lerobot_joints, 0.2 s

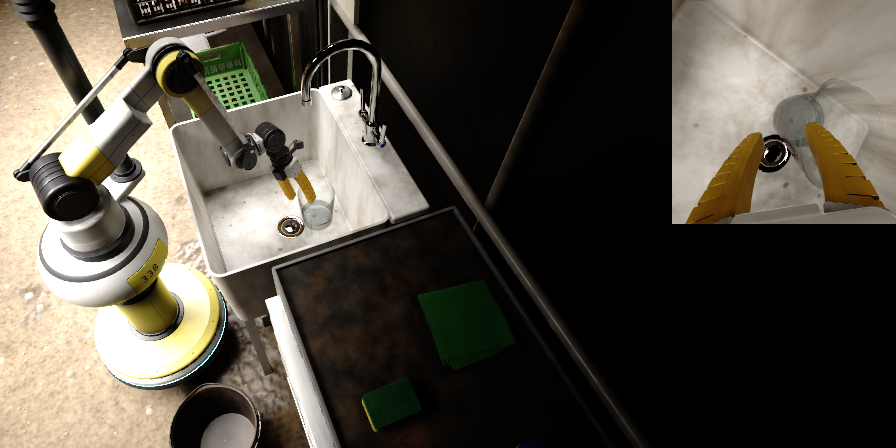R joints -59 61 164 -18 80 153, 392 446 86, 34 -1 -94, 94 -5 34, 61. Torso joints 32. Camera 866 -381 1342, -22 51 -83, 92 40 0
{"j1.pos": -58.7, "j2.pos": 61.1, "j3.pos": 163.5, "j4.pos": -17.7, "j5.pos": 80.3, "j6.pos": 153.4, "grip.pos": 55, "t1.pos": 32.4}

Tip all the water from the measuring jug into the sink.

{"j1.pos": -58.5, "j2.pos": 62.8, "j3.pos": 164.2, "j4.pos": -17.6, "j5.pos": 80.3, "j6.pos": 153.2, "grip.pos": 55, "t1.pos": 32.4}
